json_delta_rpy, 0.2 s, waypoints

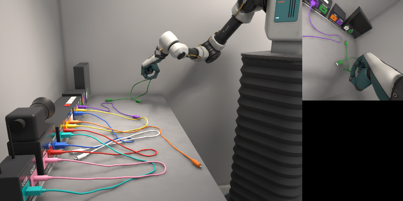R 335 -508 908, -22 -13 -97, 51 -86 0, 0, tips 17 43 107, 19 54 109, 7 45 63, -10 43 56, -22 42 51. Base. Camera 1057 478 1132, -57 -78 -26, -81 59 0

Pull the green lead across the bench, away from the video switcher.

{"arm": {"position": {"x": -19.9, "y": 9.5, "z": -31.7}, "rotation": {"roll": 0.1, "pitch": 0.1, "yaw": -0.6}, "thumb": {"thumb_x": 7.1, "thumb_y": 29.6, "thumb_z": -30.9}, "index": {"index_x": 9.3, "index_y": -31.6, "index_z": -31.8}, "middle": {"middle_x": 0.0, "middle_y": 0.0, "middle_z": -0.1}, "ring": {"ring_x": -0.1, "ring_y": 0.3, "ring_z": -0.1}, "little": {"little_x": 0.4, "little_y": 0.0, "little_z": -0.1}}, "base": {"forward": -0.2, "left": 0.0, "turn_left": 0.0}}
